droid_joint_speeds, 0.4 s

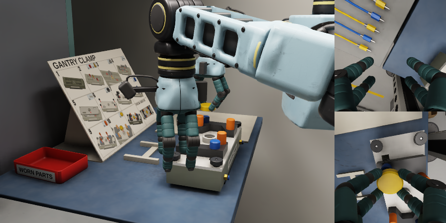R joints 102 40 -89 131 -78 91 107, 317 -88 136, 1 -1 -100, -96 27 -1, 24, tips 20 -20 130, 19 20 130, -19 19 130, -19 -20 130. L joints 121 90 -106 135 -80 100 -25, 328 317 148, 0 0 -100, 34 -94 0, 52, tips 18 34 131, 19 -34 131, -19 -34 131, -19 34 131. Torso joints 681. Base. Camera 225 847 370, 21 -94 -26, -98 -22 0

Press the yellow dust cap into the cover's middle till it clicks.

[-0.08, -0.61, -0.12, -0.28, -0.15, -0.16, 0.40, 0.92, 0.000, 0.000, 0.000, 0.000, 0.000, 0.000, 0.000, 0.000, 0.000, 0.000, 0.000, 0.000, 0.00, -0.01, 0.00, 0.00, 0.00, 0.00, 0.01, 0.53, 0.000, 0.000, 0.000, 0.000, 0.000, 0.000, 0.000, 0.000, 0.000, 0.000, 0.000, 0.000, 0.000, 0.000, 0.000, 0.000]
